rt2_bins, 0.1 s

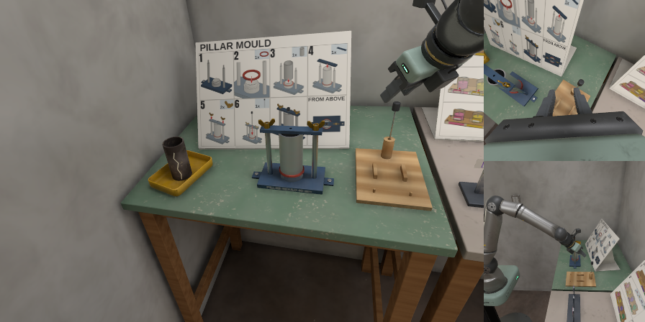R 623 111 204, 54 33 -77, 60 -80 9, 36. Camera 8 213 460, 77 30 -57, 29 -95 -11

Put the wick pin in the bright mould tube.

0 135 121 123 138 123 122 172
